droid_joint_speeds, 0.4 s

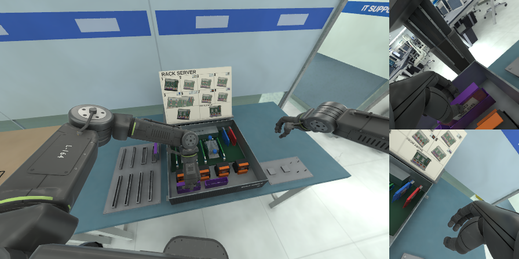R joints 111 70 -121 108 65 -49 49, 543 -334 216, 0 0 -100, 100 0 0, 18, tips 13 24 104, 20 54 106, 5 55 105, -8 34 55, -18 33 50. L joints 85 23 -115 97 122 -69 -105, 351 48 78, -1 1 -100, 97 24 0, 8, tips 13 -28 104, 21 -49 105, 5 -49 105, -8 -28 56, -18 -34 44. Torso joints 771. Base. Camera 135 5 636, 69 6 -72, 8 -100 0

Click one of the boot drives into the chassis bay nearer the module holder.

[0.00, 0.00, 0.00, -0.01, 0.01, 0.00, -0.01, 0.78, 0.000, 0.000, 0.000, 0.000, 0.000, 0.000, 0.000, 0.000, 0.000, 0.000, 0.000, 0.000, 0.000, 0.000, 0.000, -0.05, -0.03, -0.04, -0.07, -0.01, 0.04, -0.05, 1.00, 0.000, 0.000, 0.000, 0.000, 0.000, 0.000, 0.000, 0.000, 0.000, 0.000, 0.000, 0.000, 0.000, 0.000, 0.000, -0.004, 0.000, 0.000, 0.000]
